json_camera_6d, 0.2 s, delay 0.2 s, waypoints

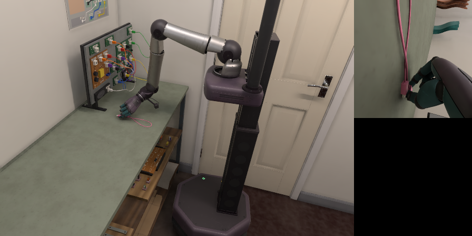R -316 -15 1496, -81 46 36, -11 49 -86, 0, tips 14 35 124, 16 58 126, 6 44 72, -10 40 63, -21 39 57. Base. Camera 1667, 7 -84 -53
{"arm": {"position": [-0.316, -0.015, 1.496], "rotation": [0.573, 0.741, 0.350, -0.108, 0.491, -0.864], "gripper": 0.000, "thumb": [0.014, 0.035, 0.124], "index": [0.016, 0.058, 0.126], "middle": [0.006, 0.044, 0.072], "ring": [-0.010, 0.040, 0.063], "little": [-0.021, 0.039, 0.057]}, "base": [0.000, 0.000, 0.000]}

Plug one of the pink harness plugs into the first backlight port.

{"arm": {"position": [-0.314, -0.034, 1.484], "rotation": [0.577, 0.741, 0.342, -0.114, 0.488, -0.865], "gripper": 0.000, "thumb": [0.015, 0.042, 0.122], "index": [0.017, 0.052, 0.124], "middle": [0.006, 0.044, 0.067], "ring": [-0.010, 0.040, 0.060], "little": [-0.021, 0.040, 0.054]}, "base": [0.000, 0.000, 0.000]}
